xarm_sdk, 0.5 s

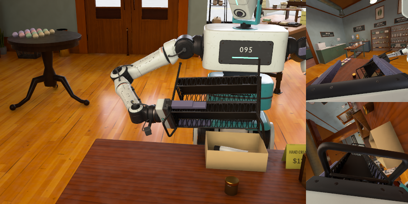R 388 -149 161, 19 97 12, -52 21 -83, 100. L 375 196 377, 48 -88 -7, -88 -48 1, 128. Camera 1506 -183 635, -92 -13 -36, -13 99 0
right.set_servo_cartesian([388.1, -148.7, 161.3, -81.4, 33.3, -6.6])
right.set_gripper_position(664)
left.set_servo_cartesian([374.9, 196.5, 376.8, 169.7, -86.0, -51.2])
left.set_gripper_position(850)

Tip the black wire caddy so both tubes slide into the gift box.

right.set_servo_cartesian([389.1, -148.9, 174.5, -81.2, 30.5, -8.0])
right.set_gripper_position(597)
left.set_servo_cartesian([374.7, 196.5, 377.0, 169.8, -86.0, -51.3])
